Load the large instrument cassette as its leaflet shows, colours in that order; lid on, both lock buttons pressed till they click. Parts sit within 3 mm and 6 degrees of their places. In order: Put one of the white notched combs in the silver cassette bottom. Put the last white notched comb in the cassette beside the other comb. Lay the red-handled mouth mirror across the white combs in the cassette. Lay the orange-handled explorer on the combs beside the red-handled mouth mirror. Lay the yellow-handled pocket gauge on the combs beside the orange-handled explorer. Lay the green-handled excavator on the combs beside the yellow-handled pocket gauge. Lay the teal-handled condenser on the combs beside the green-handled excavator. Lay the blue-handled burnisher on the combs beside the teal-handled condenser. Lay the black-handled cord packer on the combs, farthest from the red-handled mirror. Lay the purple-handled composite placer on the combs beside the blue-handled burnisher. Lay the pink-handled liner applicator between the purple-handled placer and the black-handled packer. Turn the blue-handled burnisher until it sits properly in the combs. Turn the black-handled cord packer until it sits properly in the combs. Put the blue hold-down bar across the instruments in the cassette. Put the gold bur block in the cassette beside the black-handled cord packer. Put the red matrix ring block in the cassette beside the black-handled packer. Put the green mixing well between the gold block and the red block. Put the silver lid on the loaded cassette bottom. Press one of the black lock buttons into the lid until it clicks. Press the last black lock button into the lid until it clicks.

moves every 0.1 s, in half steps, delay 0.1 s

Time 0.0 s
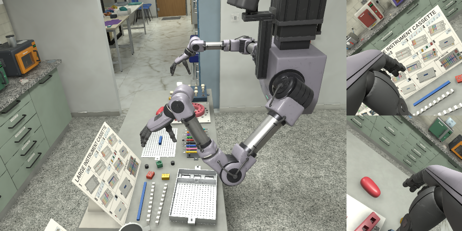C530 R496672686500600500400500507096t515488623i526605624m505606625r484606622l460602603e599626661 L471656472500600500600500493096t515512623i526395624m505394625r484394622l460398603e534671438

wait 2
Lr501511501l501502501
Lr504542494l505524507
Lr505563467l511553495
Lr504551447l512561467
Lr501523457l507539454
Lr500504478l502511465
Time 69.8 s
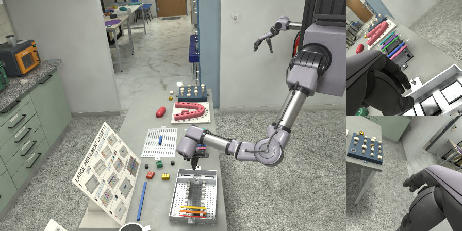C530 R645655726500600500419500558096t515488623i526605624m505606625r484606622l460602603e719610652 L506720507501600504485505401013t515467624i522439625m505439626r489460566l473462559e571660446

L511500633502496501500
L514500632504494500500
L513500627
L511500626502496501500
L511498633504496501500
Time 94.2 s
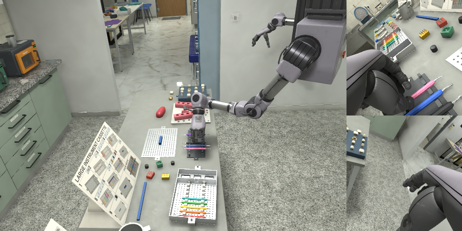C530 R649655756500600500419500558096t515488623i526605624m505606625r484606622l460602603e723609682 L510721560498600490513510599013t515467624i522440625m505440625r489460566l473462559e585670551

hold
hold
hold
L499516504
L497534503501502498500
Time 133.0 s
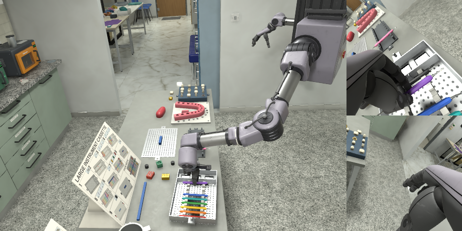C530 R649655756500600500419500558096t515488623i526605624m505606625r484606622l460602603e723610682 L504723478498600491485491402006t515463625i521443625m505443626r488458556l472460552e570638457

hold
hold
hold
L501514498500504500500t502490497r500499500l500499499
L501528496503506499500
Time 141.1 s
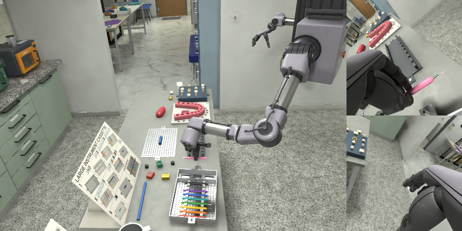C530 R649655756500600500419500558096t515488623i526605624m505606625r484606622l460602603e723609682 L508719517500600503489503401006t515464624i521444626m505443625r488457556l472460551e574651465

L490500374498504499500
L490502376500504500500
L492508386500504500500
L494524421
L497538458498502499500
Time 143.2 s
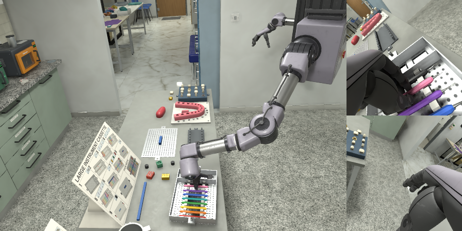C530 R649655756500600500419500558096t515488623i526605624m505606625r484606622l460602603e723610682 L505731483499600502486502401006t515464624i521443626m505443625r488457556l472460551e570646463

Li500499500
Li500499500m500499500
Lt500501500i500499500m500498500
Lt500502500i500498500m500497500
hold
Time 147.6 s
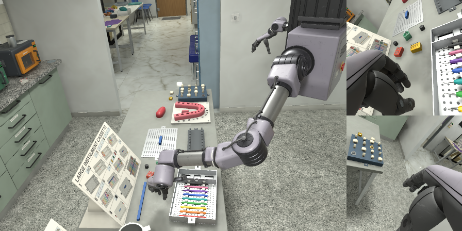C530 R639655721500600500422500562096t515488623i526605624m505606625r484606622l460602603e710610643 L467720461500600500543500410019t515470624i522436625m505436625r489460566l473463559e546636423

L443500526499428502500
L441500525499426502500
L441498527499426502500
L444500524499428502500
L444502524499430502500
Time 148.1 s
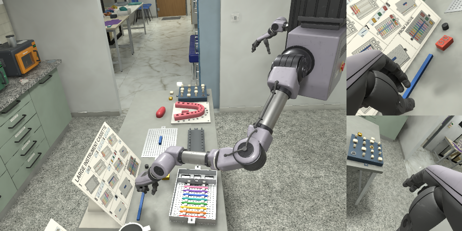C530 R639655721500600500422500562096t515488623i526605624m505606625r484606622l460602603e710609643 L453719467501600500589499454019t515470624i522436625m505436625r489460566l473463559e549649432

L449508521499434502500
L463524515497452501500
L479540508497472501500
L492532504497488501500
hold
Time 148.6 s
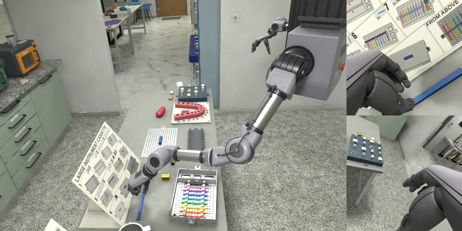C530 R639655721500600500422500562096t515488623i526605624m505606625r484606622l460602603e710610643 L443725471500600501600500494019t515470624i522436625m505436625r489460566l473463559e546661452

L500502500
hold
L502498501
L511480499499500502500
L526464498501500504500
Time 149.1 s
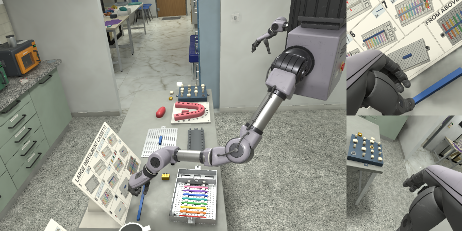C530 R639655721500600500422500562096t515488623i526605624m505606625r484606622l460602603e710609643 L443725471500600500600500495019t515470624i522436625m505436625r489460566l473463559e546662454

L563470493500502513500
L601486493500506519500
L630500494503508522500
L633500497505508525500
L636502496505506525500
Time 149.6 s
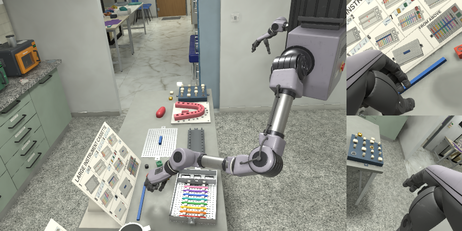C530 R639655721500600500422500562096t515488623i526605624m505606625r484606622l460602603e710609643 L465719470485599500598515491019t515470624i522436625m505436625r489460566l473463559e563658431

L636504496505506525500
L632508494505508523500
L619516495506508521500
L583534497504506514500
L544548500502504507500
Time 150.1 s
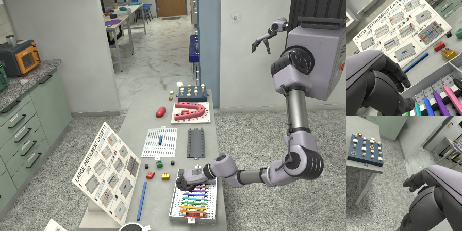C530 R639655721500600500422500562096t515488623i526605624m505606625r484606622l460602603e710609643 L496721469464593504592536487019t515470624i522436625m505436625r489460566l473463559e585646414

L513534500
L503514497
hold
hold
hold
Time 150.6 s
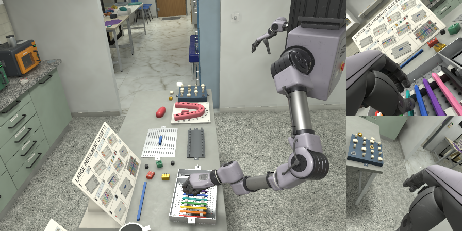C530 R639655721500600500422500562096t515488623i526605624m505606625r484606622l460602603e710609643 L499727469463593505592537486019t515470624i522436625m505436625r489460566l473463559e591650416

L500500500
L500504500
L501512503
L501516503
L500514500
L500510500
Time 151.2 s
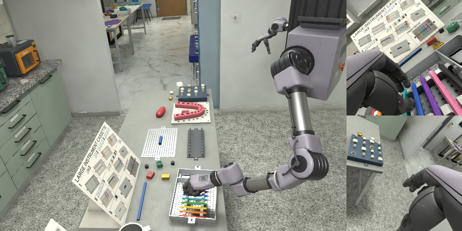C530 R639655721500600500422500562096t515488623i526605624m505606625r484606622l460602603e710610643 L500729469463593505592537486019t515470624i522436625m505436625r489460566l473463559e592651417

L501506504
hold
hold
L499500502
L499498504t502501500
L501494504
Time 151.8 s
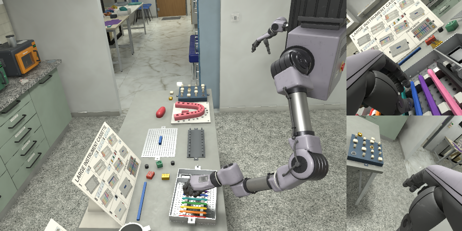C530 R639655721500600500422500562096t515488623i526605624m505606625r484606622l460602603e710610643 L500730469463593505592537486018t514470624i522436625m505436625r489460566l473463559e592653418

L501494504
L501494503
L501494504t502501501
hold
Lt503501501
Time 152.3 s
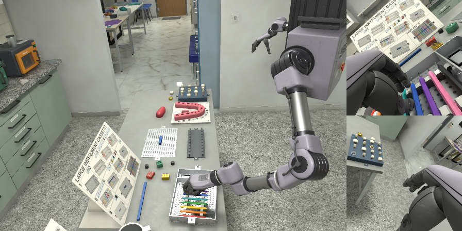C530 R639655721500600500422500562096t515488623i526605624m505606625r484606622l460602603e710610643 L500728470463593505592537486019t514470624i522436625m505436625r489460566l473463559e592652418

hold
Lt503500500
hold
L501498503t504500500
L501498504
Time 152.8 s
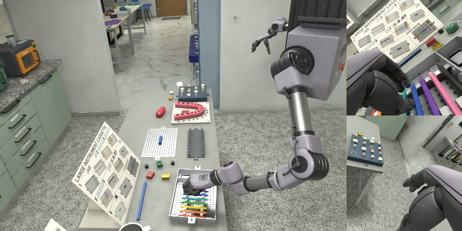C530 R639655721500600500422500562096t515488623i526605624m505606625r484606622l460602603e710609643 L500728470463593505592537486020t514471625i522436625m505436625r489460566l473463559e592652418

L500496506t504500500
L502496507
L502496507
hold
hold
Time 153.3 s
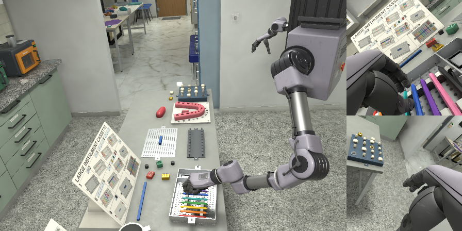C530 R639655721500600500422500562096t515488623i526605624m505606625r484606622l460602603e710609643 L500727470463593505592537486019t514470624i522436625m505436625r489460566l473463559e592652418

Lt505500500
hold
hold
Lt501500500
Lt497500500
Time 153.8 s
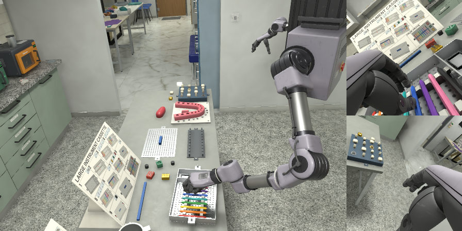C530 R639655721500600500422500562096t515488623i526605624m505606625r484606622l460602603e710610643 L500727471463593505592537486019t519470624i522436625m505436625r489460566l473463559e593652418

L499498497
L499496496
L499494496t499500500
L501494498
L501492504
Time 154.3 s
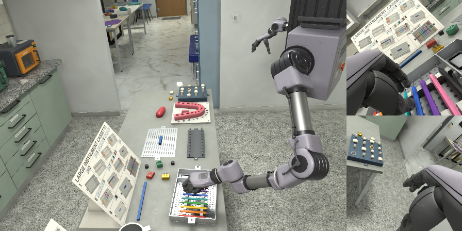C530 R639655721500600500422500562096t515488623i526605624m505606625r484606622l460602603e710609643 L500727470463593505592537486019t516470624i522436625m505436625r489460566l473463559e592651417

L503492518
L507494538
L511498556
L511500563
L509502557
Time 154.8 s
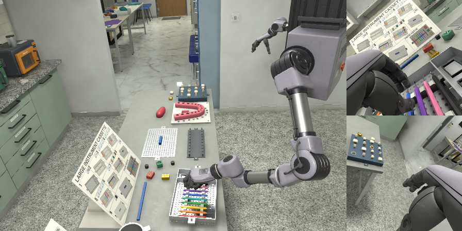C530 R639655721500600500422500562096t515488623i526605624m505606625r484606622l460602603e710609643 L501725477463593505592537486019t515470624i522436625m505436625r489460566l473463559e596657422

L506508540
L505510525
hold
L501504503
hold
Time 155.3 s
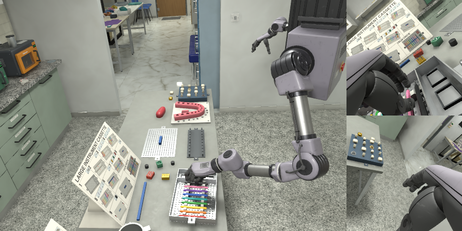C530 R639655721500600500422500562096t515488623i526605624m505606625r484606622l460602603e710609643 L503726487463593505592537486019t515470624i522436625m505436625r489460566l473463559e602665432

L500500500
L500502500
L500508500
L500514500
L500514500
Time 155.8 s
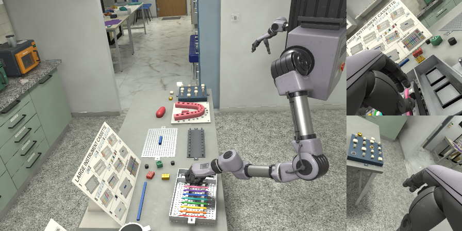C530 R639655721500600500422500562096t515488623i526605624m505606625r484606622l460602603e710609643 L503728487463593505592537486019t515470624i522436625m505436625r489460566l473463559e602665433

L500512500
L501508503
L501502504
hold
hold
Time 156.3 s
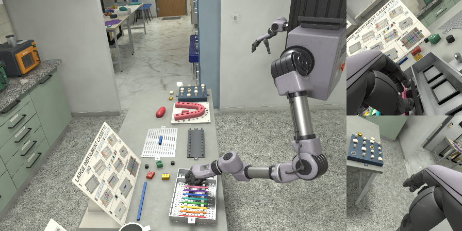C530 R639655721500600500422500562096t515488623i526605624m505606625r484606622l460602603e710609643 L503730487463593505592537486019t514470624i522436625m505436625r489460566l473463559e603666434

L499498502
L501494504
L501494504t501501500
L501496503
L499496502
L501494504
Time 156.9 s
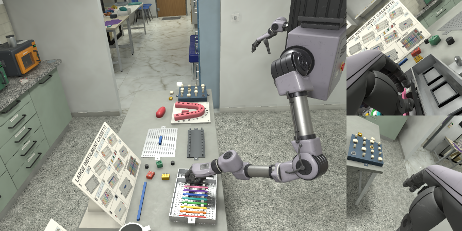C530 R639655721500600500422500562096t515488623i526605624m505606625r484606622l460602603e710610643 L503729488463593505592537486020t514471624i522436625m505436625r489460566l473463559e603666434

L501494504t502500500
L501494504
L501496504
L501496504
L501498504t503499500
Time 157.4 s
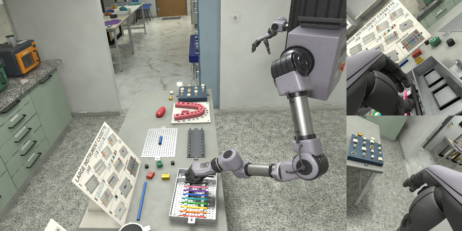C530 R639655721500600500422500562096t515488623i526605624m505606625r484606622l460602603e710609643 L503727488463593505592537486020t514471624i522436625m505436625r489460566l473463559e603666434

Lt504499500
hold
Lt504499501
hold
Lt504500501
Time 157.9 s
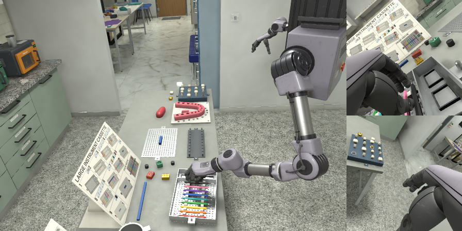C530 R639655721500600500422500562096t515488623i526605624m505606625r484606622l460602603e710609643 L503727488463593505592537486019t515470624i522436625m505436625r489460566l473463559e603666434

Lt500501500
L501496498t498500499
L499484496
L490470492501498498500
L468462488499498496500
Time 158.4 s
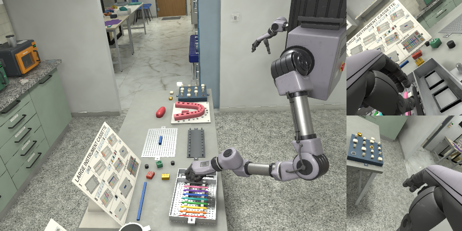C530 R639655721500600500422500562096t515488623i526605624m505606625r484606622l460602603e710610643 L503725488463593505592537486019t516470624i522436625m505436625r489460566l473463559e603666434

L440466485499498489500
L407480476497496484500
L381492470496494480500
L370496466497494478500
L371496464497494476500
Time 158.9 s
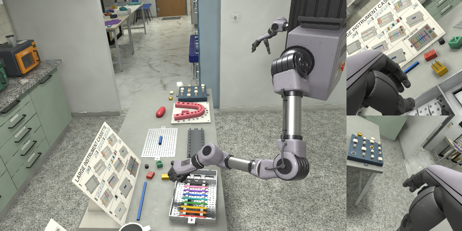C530 R639655721500600500422500562096t515488623i526605624m505606625r484606622l460602603e710610643 L482720482475597503596525489019t515470624i522436625m505436625r489460566l473463559e584663430

L371498464497492476500
L370498466497492478500
L373502465496494480500
L392510469497494482500
L428528481498496487500
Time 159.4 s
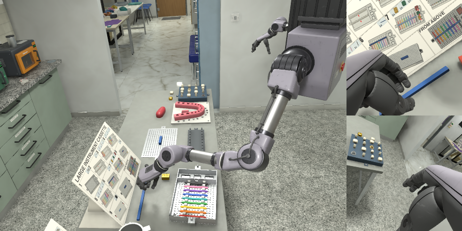C530 R639655721500600500422500562096t515488623i526605624m505606625r484606622l460602603e710610643 L449720473496600501600504494019t515470624i522436625m505436625r489460566l473463559e555661442

L468538494
L492528498
hold
hold
hold
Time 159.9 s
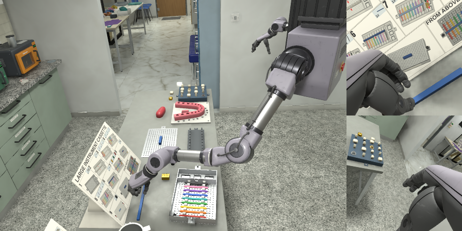C530 R639655721500600500422500562096t515488623i526605624m505606625r484606622l460602603e710609643 L443725471500600500600500495019t515470624i522436625m505436625r489460566l473463559e546662454

L500502500
L500502500
L499512502
L501526503
L501534503
L500534500
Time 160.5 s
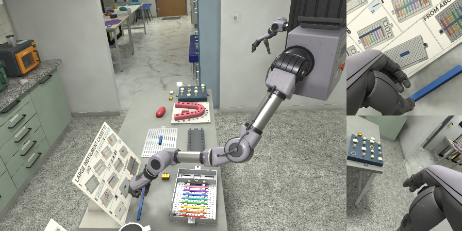C530 R639655721500600500422500562096t515488623i526605624m505606625r484606622l460602603e710610643 L443729472500600500600500495019t515470624i522436625m505436625r489460566l473463559e546663456

L500528500
L502522501
L500512500
hold
hold
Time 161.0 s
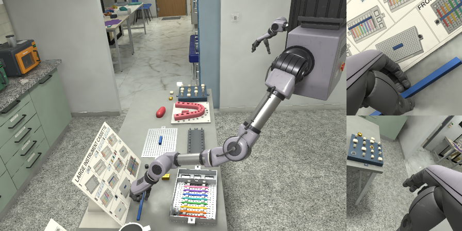C530 R639655721500600500422500562096t515488623i526605624m505606625r484606622l460602603e710609643 L443735472500600500600500495019t515470624i522436625m505436625r489460566l473463559e545664460

Lm500501500
Lt500497500i500504500m500504500
Lt500496500m500505500
Li500504500m500505500
Lt500497500i500505500m500505500
Lt499497500m500505500
Lt500501500i500505500m500500499
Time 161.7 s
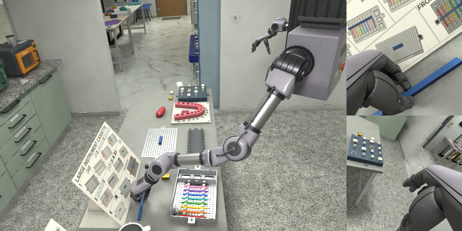C530 R639655721500600500422500562096t515488623i526605624m505606625r484606622l460602603e710610643 L443735472500600500600500495011t515467624i522441625m505441626r489460566l473463559e545664460

Lt500497499i500501499m500502499
Lt501490497i500503498m500504498r500500498l500500499
Lt502483494i500506497m500508497r500500497l500500497
Lt502482494i499507497m500508496
Lt502484494i499508497r500500497
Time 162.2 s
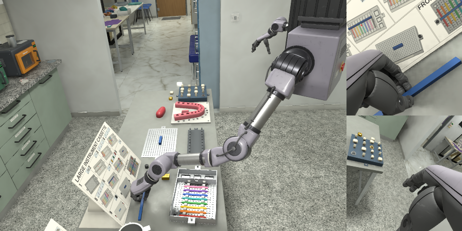C530 R639655721500600500422500562096t515488623i526605624m505606625r484606622l460602603e710610643 L443735472500600500600500495008t515465624i521442625m505443625r489460564l473462558e545664460

Lt501485495r500500497l500500498
Ll500500498
Lr500500497l500500498
Ll500499498
L500488500
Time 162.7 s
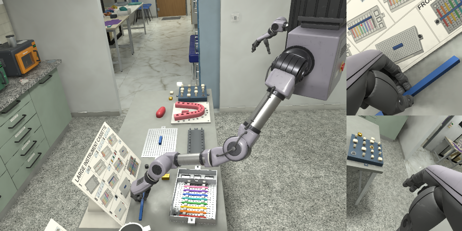C530 R639655721500600500422500562096t515488623i526605624m505606625r484606622l460602603e710609643 L443735472500600500600500495007t515465624i521442625m505443625r489460560l473462554e545664460

L500472500r500499498l500499498
L503446499
L511424497
L549436493498502499500r500499499l500499499
L594464488498504499500
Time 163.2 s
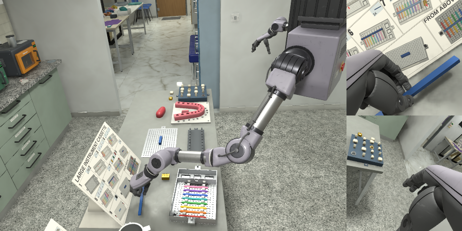C530 R639655721500600500422500562096t515488623i526605624m505606625r484606622l460602603e710609643 L444724472499600500600501495007t515465624i521442625m505443625r488459557l473461552e547662452

L626492486499506497500
L633498486499508497500
L631500486498508499500
L631502486498506499500
L633502486499506497500
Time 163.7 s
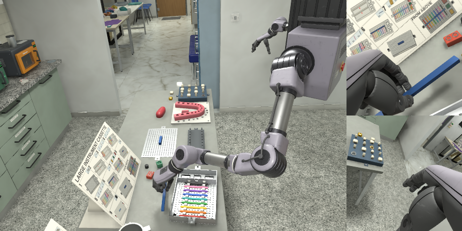C530 R639655721500600500422500562096t515488623i526605624m505606625r484606622l460602603e710609643 L473719468499600497600501490007t515465624i521442625m505443625r488458557l472460551e565650423

L622502487499506497500
L600512490499506497500
L570524493
L535522497
L513510498
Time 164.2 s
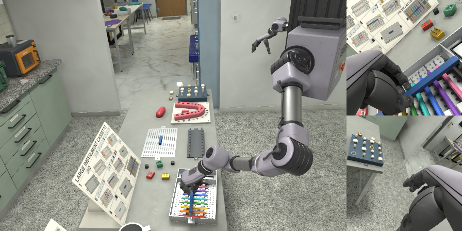C530 R639655721500600500422500562096t515488623i526605624m505606625r484606622l460602603e710610643 L501722465499600495599501486007t515465624i521442625m505443625r488458557l472460551e575636410

L501502498
hold
hold
hold
L499502502500504506500
L501504503499506515500
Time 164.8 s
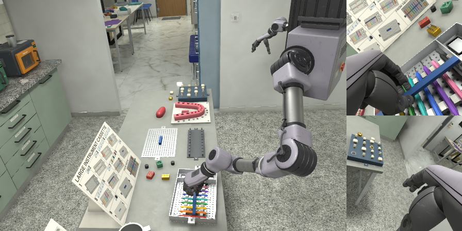C530 R639655721500600500422500562096t515488623i526605624m505606625r484606622l460602603e710609643 L502723465499600495599500486007t515465624i521442625m505443625r488458557l472460551e577637410

L503506503500506519500
L501506503500506519500
L499510502500504513500
L501514503
L503510505502502501500
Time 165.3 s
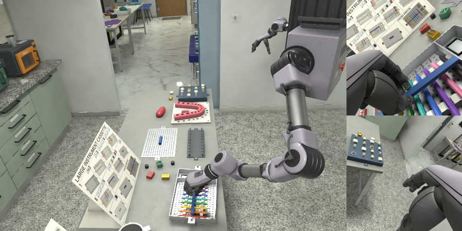C530 R639655721500600500422500562096t515488623i526605624m505606625r484606622l460602603e710609643 L502725465486599495597513481007t515465624i521442625m505443625r488458557l472460551e585643412

L502504507
L499504504504500499500
L499508502509500499500
L502506501508500496500
L504504501502500494500
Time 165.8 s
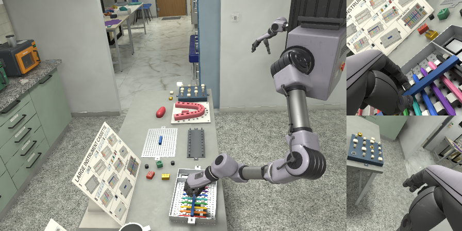C530 R639655721500600500422500562096t515488623i526605624m505606625r484606622l460602603e710609643 L502727466486599499597514481007t515465624i521443625m505443625r488458557l472460551e586645413

L504502501498500493500
L504502501499500491500
L502502501499500489500
L498504499499500489500t503485495m500509496r500499499l500499499
L496506501497500489500
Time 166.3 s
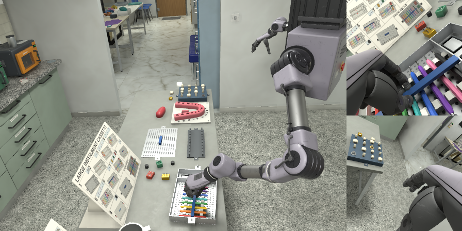C530 R639655721500600500422500562096t515488623i526605624m505606625r484606622l460602603e710610643 L503727466492600499598507481007t515465624i521442625m505443625r488458557l472460551e584644412

L496506501497500489500
L497504501499500491500
hold
hold
hold
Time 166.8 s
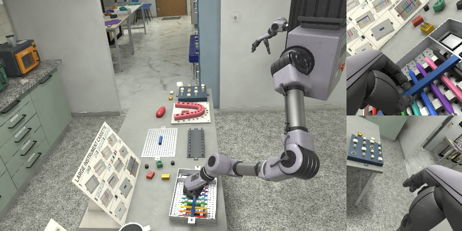C530 R639655721500600500422500562096t515488623i526605624m505606625r484606622l460602603e710610643 L502729466500600498598500481007t515465624i521443625m505443625r488457556l472460550e581644413

Lt501492498i500504499m500505498
Lt500499500i500501500m500501500
Lt500501500i500499500m500499500
hold
Lt500500499i500499500m500499500
Lt500501500i500498500m500499500
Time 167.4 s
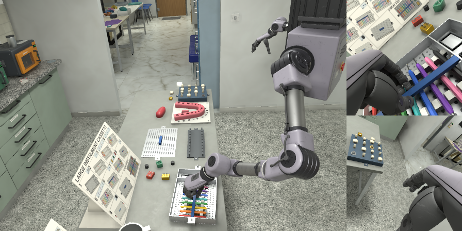C530 R639655721500600500422500562096t515488623i526605624m505606625r484606622l460602603e710610643 L502729466500600498598500481010t515467624i521441625m505442625r488457556l472460550e581644413

Lt500502500i500497500m500497500
hold
Li500498500m500496500r500501503l500501503
Lr500501505l500501504
Li500499500r500501505l500501504
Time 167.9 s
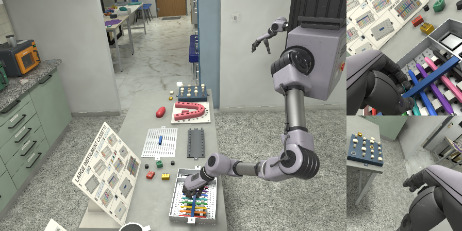C530 R639655721500600500422500562096t515488623i526605624m505606625r484606622l460602603e710609643 L502729466500600498598500481016t515469624i522438625m505439625r488457556l472460551e581644413

Lt500501500r500501505l500501505
L500494500i500499500r500501505
L500482500r500501504l500501504
L497468503r500501503l500501502
L491456510
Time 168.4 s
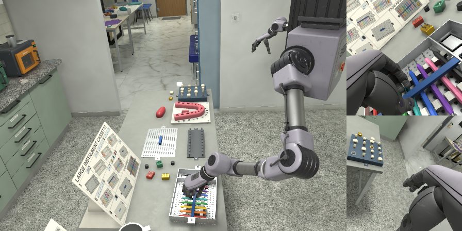C530 R639655721500600500422500562096t515488623i526605624m505606625r484606622l460602603e710609643 L502727466500600498598500481018t515470624i522437625m505437625r489459564l473461558e580642412

L473460531501496498500t500504500i500496500m500496500
L447476559500492494500t500508500i501492500m500492500
L432492585499492491500t500510500i501489500m500489500
L428500592499494489500t500511500i501489500m500489500l500500501
L424500597499492489500m500493500
